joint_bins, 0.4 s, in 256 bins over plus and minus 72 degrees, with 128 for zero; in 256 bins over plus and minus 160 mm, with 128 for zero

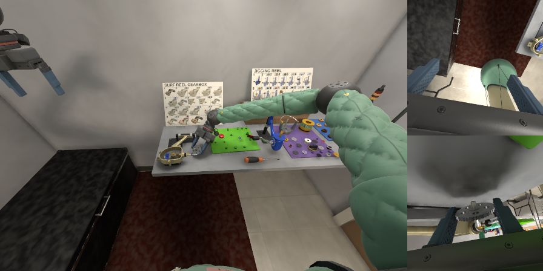R joints 91 32 -116 95 -40 58 -96, 677 -5 839, -48 52 -71, -72 -69 -1, 57. L joints 127 76 -106 113 106 -106 38, 603 499 1233, 0 0 -100, 0 -100 0, 110. Torso joints 657. Base. Head -4 41. Camera 129 -4 1426, 75 -5 -66, -7 -100 0

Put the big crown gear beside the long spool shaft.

141 122 117 134 108 124 139 109 128 128 128 128 128 128 128 255 128 128 128 128 128 128
